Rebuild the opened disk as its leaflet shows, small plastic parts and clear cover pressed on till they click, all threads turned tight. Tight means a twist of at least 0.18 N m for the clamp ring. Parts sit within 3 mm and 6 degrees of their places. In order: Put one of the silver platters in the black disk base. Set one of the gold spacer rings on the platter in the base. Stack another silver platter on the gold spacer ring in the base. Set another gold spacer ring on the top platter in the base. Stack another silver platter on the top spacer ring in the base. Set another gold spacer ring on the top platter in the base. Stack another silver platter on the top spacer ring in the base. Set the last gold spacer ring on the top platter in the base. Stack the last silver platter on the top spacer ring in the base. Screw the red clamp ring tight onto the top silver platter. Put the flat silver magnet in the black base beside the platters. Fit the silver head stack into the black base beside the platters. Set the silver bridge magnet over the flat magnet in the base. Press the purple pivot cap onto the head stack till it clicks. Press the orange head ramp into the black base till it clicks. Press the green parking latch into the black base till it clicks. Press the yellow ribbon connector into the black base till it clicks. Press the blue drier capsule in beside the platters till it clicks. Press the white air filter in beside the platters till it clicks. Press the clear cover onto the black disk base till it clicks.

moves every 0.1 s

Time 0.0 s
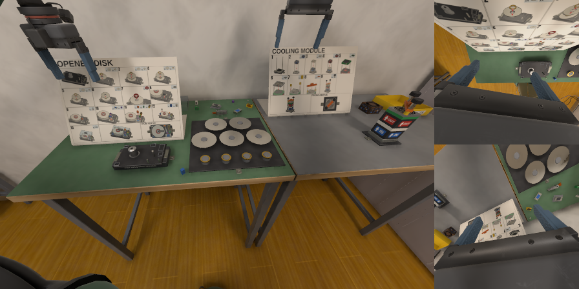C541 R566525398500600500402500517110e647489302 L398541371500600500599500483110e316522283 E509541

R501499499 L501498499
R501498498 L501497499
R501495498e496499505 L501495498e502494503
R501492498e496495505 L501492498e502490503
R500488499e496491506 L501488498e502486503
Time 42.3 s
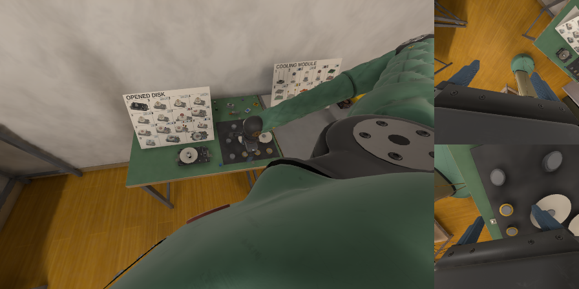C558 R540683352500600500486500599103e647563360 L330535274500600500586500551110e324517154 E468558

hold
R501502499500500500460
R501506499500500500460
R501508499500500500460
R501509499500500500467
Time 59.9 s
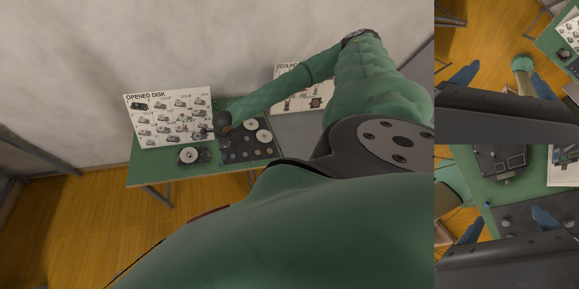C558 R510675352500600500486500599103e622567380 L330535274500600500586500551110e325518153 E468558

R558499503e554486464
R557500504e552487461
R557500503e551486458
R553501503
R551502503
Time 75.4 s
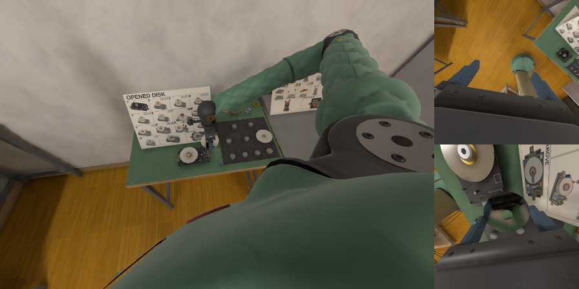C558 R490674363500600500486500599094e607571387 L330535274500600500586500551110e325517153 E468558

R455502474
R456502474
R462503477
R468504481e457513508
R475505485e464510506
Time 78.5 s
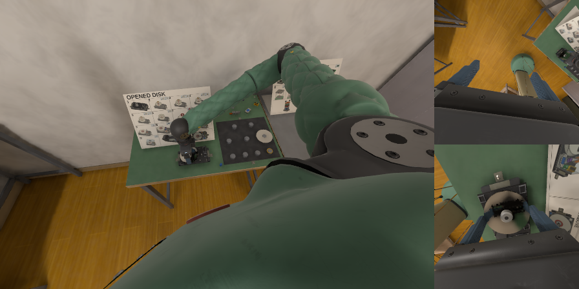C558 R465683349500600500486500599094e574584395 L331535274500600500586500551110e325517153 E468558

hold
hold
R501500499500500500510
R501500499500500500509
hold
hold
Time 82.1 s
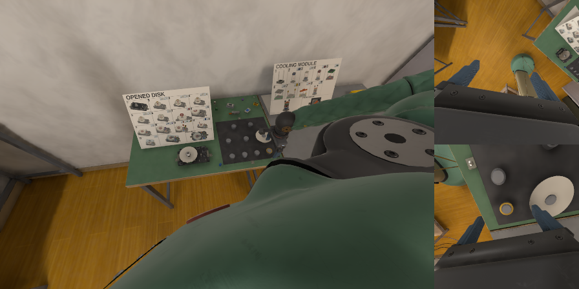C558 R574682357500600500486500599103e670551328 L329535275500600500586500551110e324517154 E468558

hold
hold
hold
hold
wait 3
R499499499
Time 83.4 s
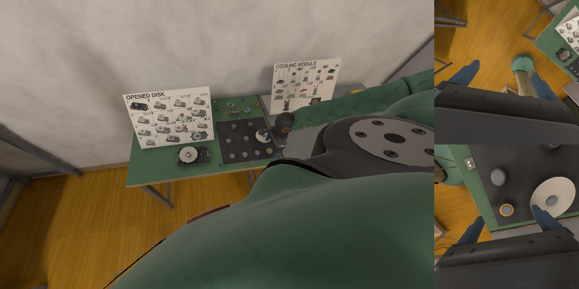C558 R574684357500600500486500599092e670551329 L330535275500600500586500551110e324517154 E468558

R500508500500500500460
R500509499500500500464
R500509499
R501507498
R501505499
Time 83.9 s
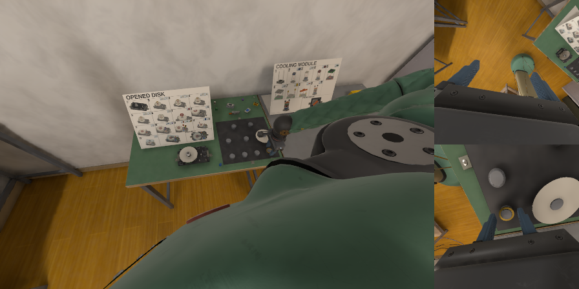C558 R574688357500600500486500599045e668553333 L330535275500600500586500551110e324517154 E468558

R500504499
hold
hold
hold
R501499499500500500460
R501499499500500500460
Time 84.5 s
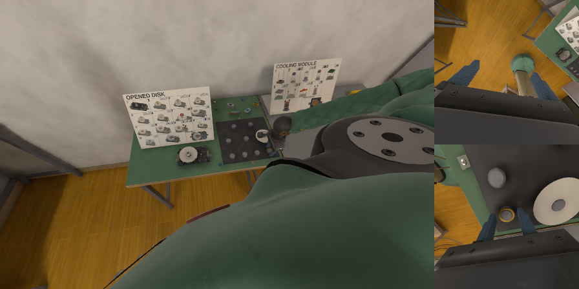C558 R574689357500600500486500599037e667553334 L330535275500600500586500551110e324517154 E468558

R501499499500500500460
R500499500500500500468
hold
hold
R500498499
R500496499
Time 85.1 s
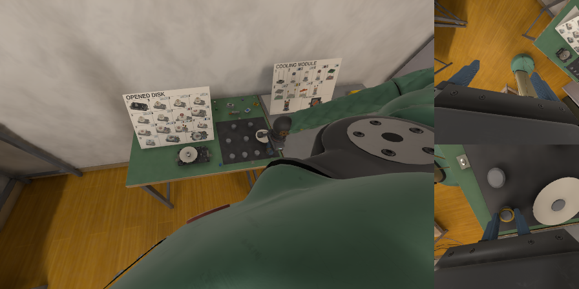C558 R574689357500600500486500599032e667553334 L330535275500600500586500551110e324517154 E468558

R500492499
R500486499
R495480498
R486474497
R472473497
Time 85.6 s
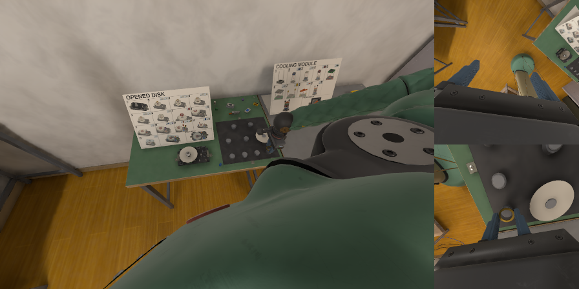C558 R571681357500600500486500599032e669551331 L330535275500600500586500551110e324517154 E468558

R460478496
R449485495
R446492495
R444497495e458519554
R443498494e452518555
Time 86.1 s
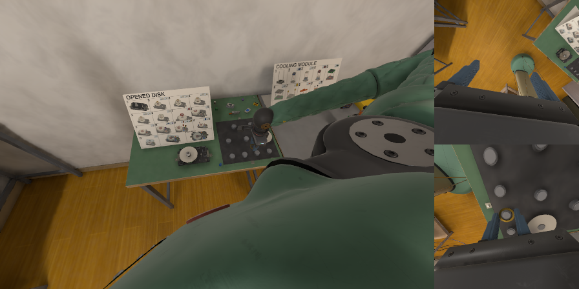C558 R546675355500600500486500599032e656559350 L329535275500600500586500551110e324517154 E468558

R443498494e447517554
R443499493e444518551
R443499494e442518547
R444499494e441518542
R444499495e438517538
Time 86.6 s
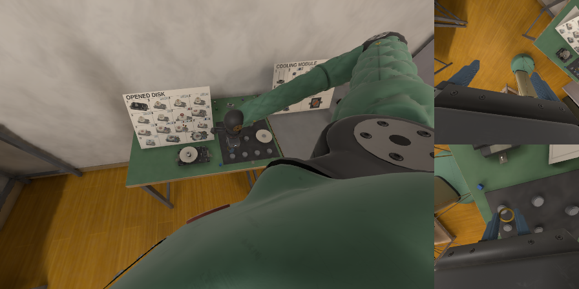C558 R516675353500600500486500599032e628568376 L330535274500600500586500551110e324517154 E468558

R443499495e437516535
R444498495e437515530
R444499495e436513527
R446499495e439512522
R449499495e442512517
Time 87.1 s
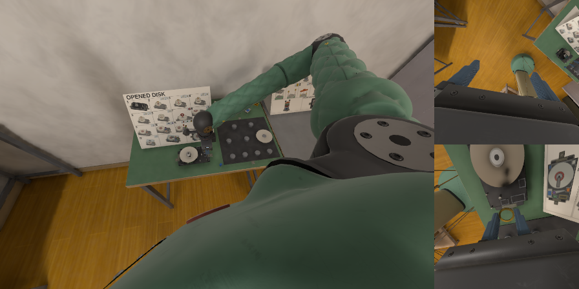C558 R486675351501600500486500599032e597575391 L330535274500600500586500551110e325517153 E468558

R455500495e448511513
R460502496e453510510
R469504497
R478504498
R486505498
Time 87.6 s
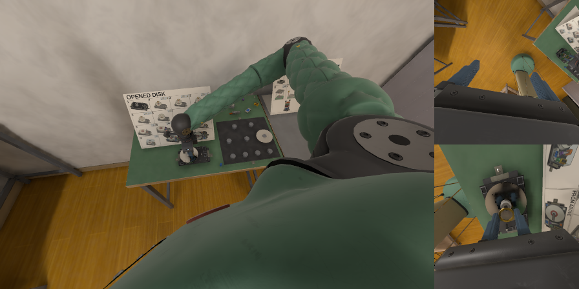C558 R467676349501600500486500599032e577580396 L331535274500600500586500551110e326517153 E468558

R493504499
R498503499
hold
R501499500
hold
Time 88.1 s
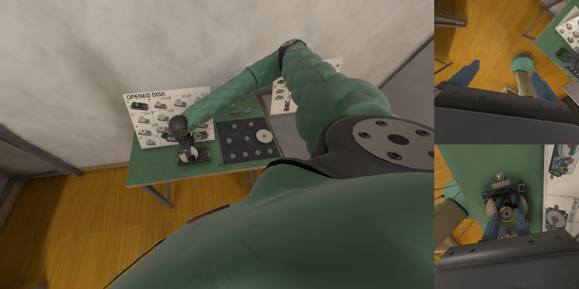C558 R464678349500600500486500599032e574581396 L331535274500600500586500551110e325517153 E468558

hold
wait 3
R502499499
R503499499
hold
hold
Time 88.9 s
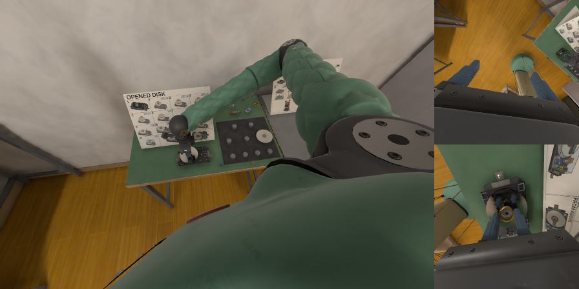C558 R465678349500600500486500599032e574581396 L331535274500600500586500551110e325517153 E468558

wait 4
R501501500
R501503500
R502505500
R502506500
R501506500
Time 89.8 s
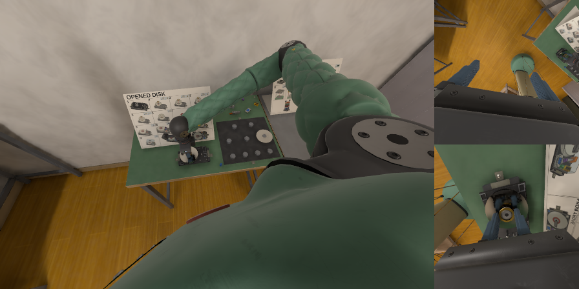C558 R465680349500600500486500599032e574582395 L331535274500600500586500551110e325517153 E468558

R501505499
R501504499
R502502500
hold
hold
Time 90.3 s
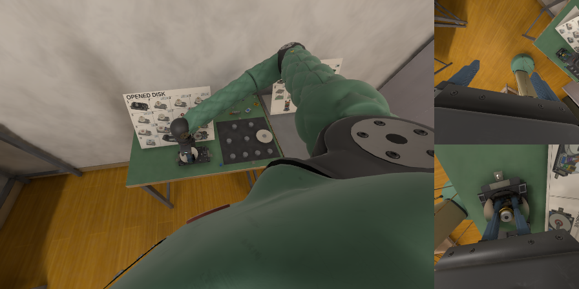C558 R465682349500600500486500599032e574583395 L331535274500600500586500551110e325517153 E468558

R501499499
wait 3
R502499500500500500540
R502499500500500500540
R501499500500500500540
R501499499500500500540
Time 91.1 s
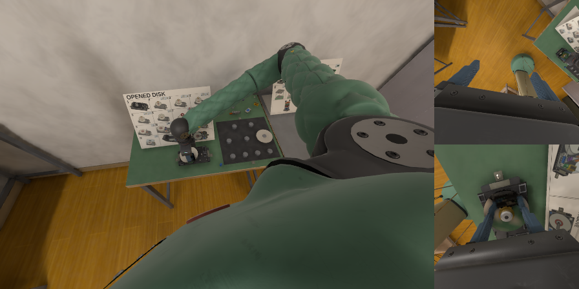C558 R465682349500600500486500599072e574584395 L331535274500600500586500551110e325517153 E468558

R501499499500500501538
hold
hold
hold
hold
R501498500
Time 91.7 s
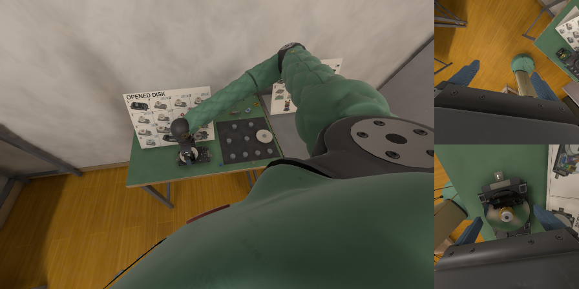C558 R465682349500600500486500599110e574584395 L331535274500600500586500551110e325517153 E468558

hold
R501497500
R502494500
R504489500
R511485502e506489501
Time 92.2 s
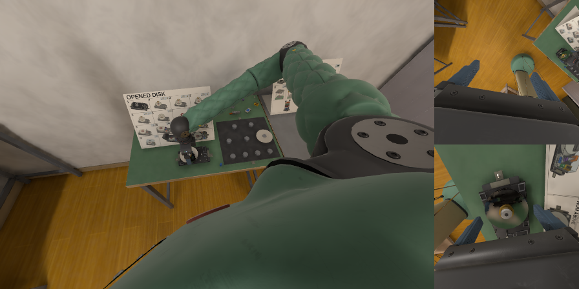C558 R466680349500600500486500599110e575583395 L331535274500600500586500551110e325517153 E468558

R520483506e517485500
R532486510e531484497
R544492513
R552495515
R554497516
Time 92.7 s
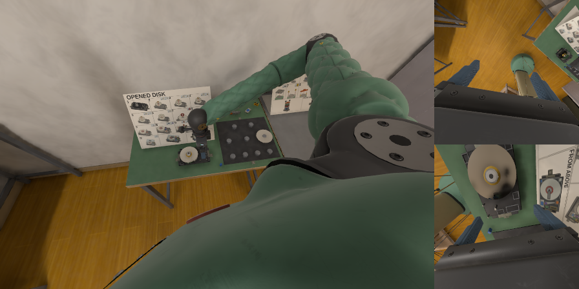C558 R485675355499600500486500599110e595575391 L331535274500600500586500551110e325517153 E468558

R553498516e551486482
R554499517e552485479
R554499517e550485476
R553500516e548486474
R554499517e547486471
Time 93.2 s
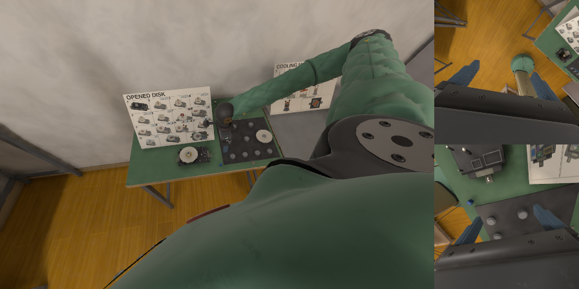C558 R513675364499600500486500599110e624567379 L330535274500600500586500551110e325518153 E468558

R555500517e547487468
R553499516e542487468
R553499516
R553499517
R554500517
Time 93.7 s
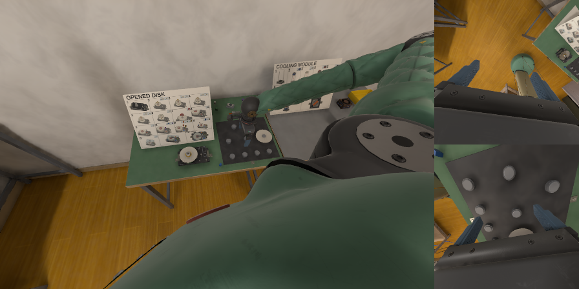C558 R540675372499600500486500599110e648560359 L330535274500600500586500551110e324518153 E468558

R554500517
R553501516
R550505515
R545511513
R535516511
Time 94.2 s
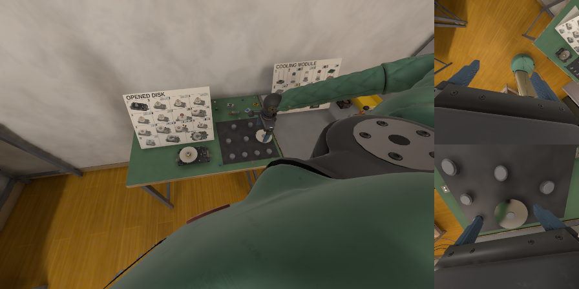C558 R565679381499600500486500599110e663554341 L330535275500600500586500551110e324517154 E468558

R525521507
R515523504
R507520502
R502515500
R501508499
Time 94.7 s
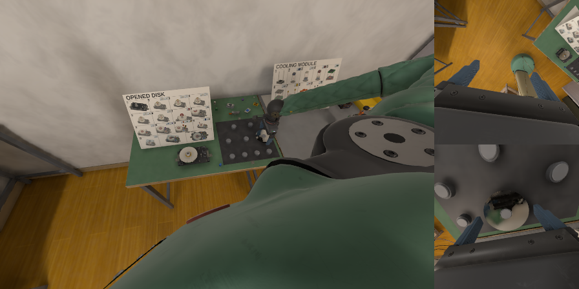C558 R571689382500600500486500599110e662555342 L330535275500600500586500551110e324517154 E468558

R500504498
hold
R500499499
hold
hold
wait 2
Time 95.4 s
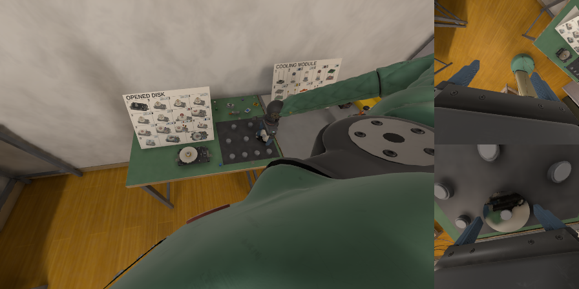C558 R571690382500600500486500599110e662556342 L330535275500600500586500551110e324517154 E468558

hold
R499498498
hold
R499499499
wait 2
R500498499500500500460
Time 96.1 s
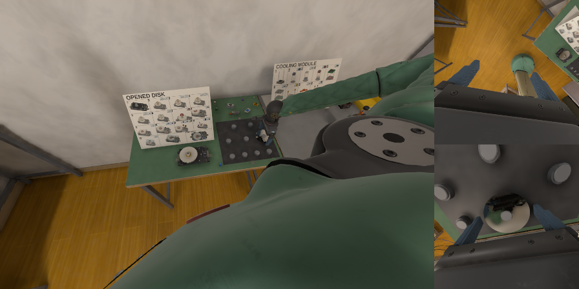C558 R571690382500600500486500599110e662556343 L330535275500600500586500551110e324517154 E468558

R500498499500500500460
R500499499501500500460
R501499499501500500460
R501499499500500500490
R500498499500500500490
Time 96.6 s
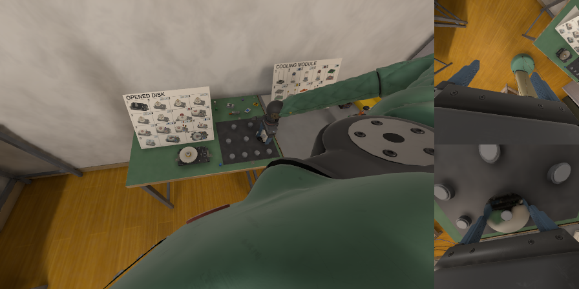C558 R571690382500600500486500599094e662556343 L330535275500600500586500551110e324517154 E468558

R500495499500500500490
R500490499
R499485499
R493478497
R486474494
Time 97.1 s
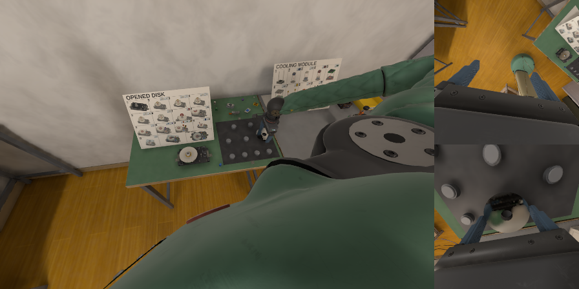C558 R569684382500600500486500599094e663555340 L330535275500600500586500551110e324517154 E468558

R474474490
R463478488
R453486485
R449493484e469512539
R448497482e464512542
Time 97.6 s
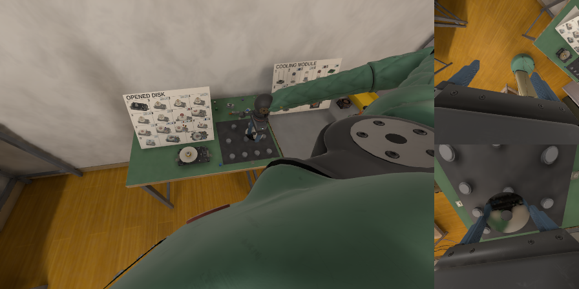C558 R550675376500600500486500599094e656557350 L330535275500600500586500551110e324517154 E468558

R448497483e460510543
R449499481
R449499481
R449499482
R449498483e448514538
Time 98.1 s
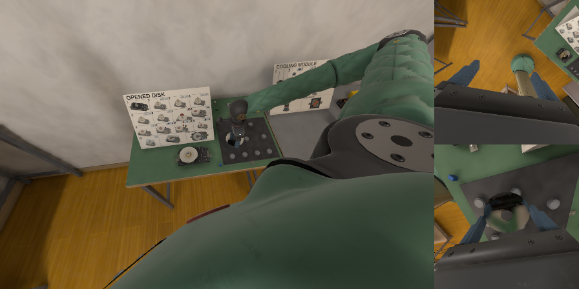C558 R523675367500600500486500599094e636564370 L330535274500600500586500551110e324518153 E468558

R450499483e446513536
R449499483e444513534
R450499483
R450499483
R450499483
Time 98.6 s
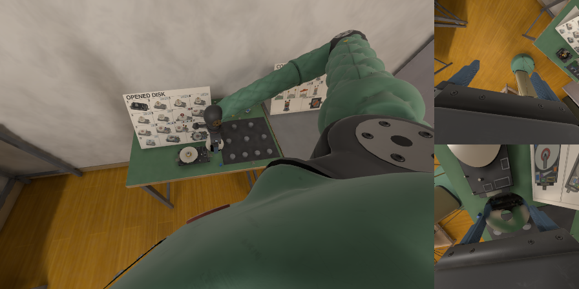C558 R496675359500600500486500599094e609571386 L330535274500600500586500551110e325517153 E468558

R452499483e442514520
R453499483e442511518
R457499486e447510514
R463501488
R471503490
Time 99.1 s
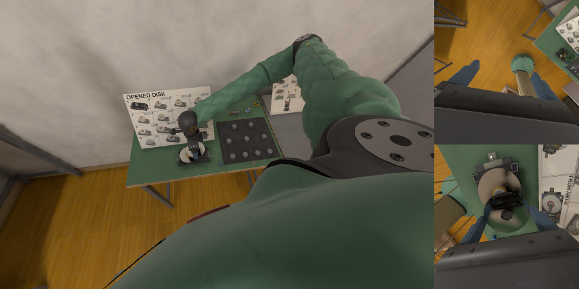C558 R472675351500600500486500599094e583577395 L330535274500600500586500551110e325517153 E468558

R478504492
R485505494
R492505497
R497504498
hold
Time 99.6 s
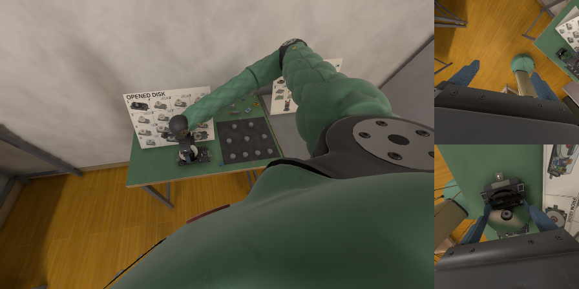C558 R464678349500600500486500599094e574581396 L331535274500600500586500551110e325517153 E468558

hold
hold
hold
hold
R502499500
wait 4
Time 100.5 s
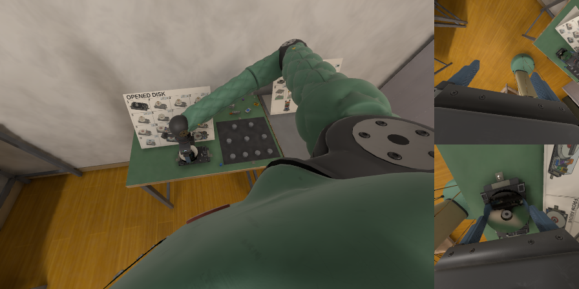C558 R465678349500600500486500599094e574581396 L331535274500600500586500551110e325517153 E468558

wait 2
R502501500
R502503500
R501505499
R501506499
R501506500
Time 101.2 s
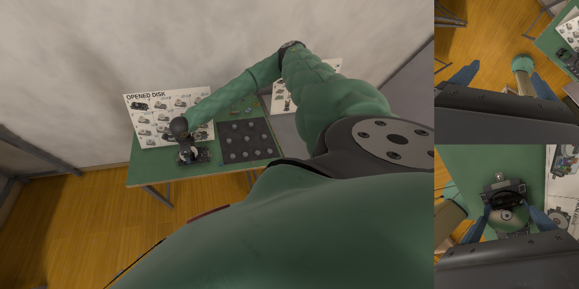C558 R465680349500600500486500599094e574582395 L331535274500600500586500551110e325517153 E468558

R502505500
hold
hold
R501499499
hold
R501499500500500500510
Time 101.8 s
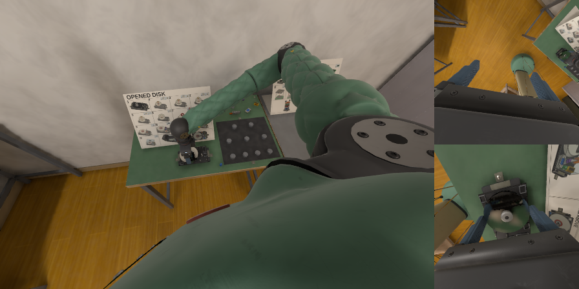C558 R465682349500600500486500599094e574583395 L331535274500600500586500551110e325517153 E468558

R502499500500500500509
hold
hold
hold
R501497499
R501495500e496495502
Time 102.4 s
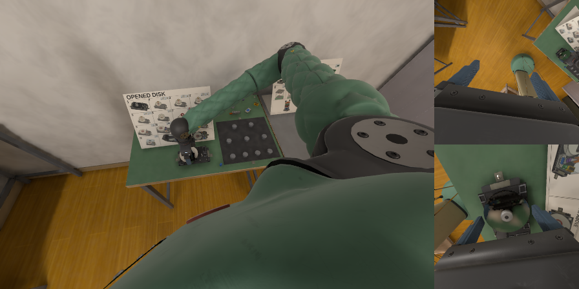C558 R465682349500600500486500599103e574583395 L331535274500600500586500551110e325517153 E468558

R501490500
R500483502
R499474506500496500500
R497466512500491500500
R494458519500484500500
